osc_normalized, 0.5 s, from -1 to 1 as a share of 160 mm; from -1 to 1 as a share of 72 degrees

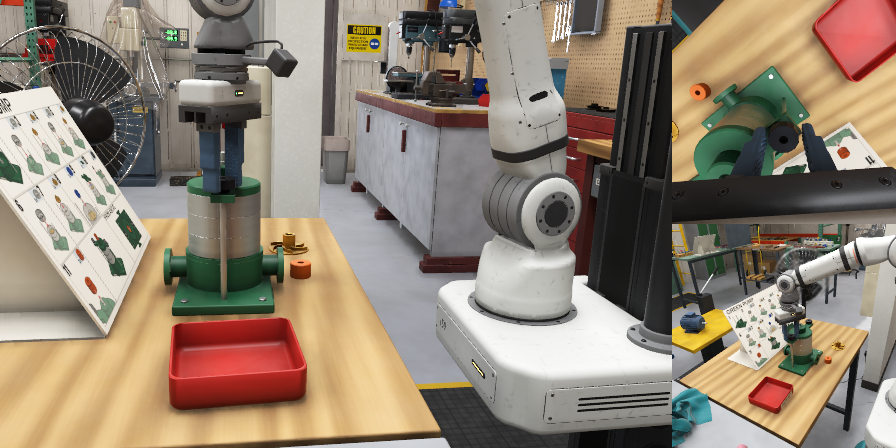R 533 85 173, 0 0 -100, 53 85 0, 38. Camera 516 869 319, -16 -96 -25, -99 15 3

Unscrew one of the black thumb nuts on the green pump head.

[-0.005, -0.003, 0.005, -0.001, -0.003, -0.815, 0.31]
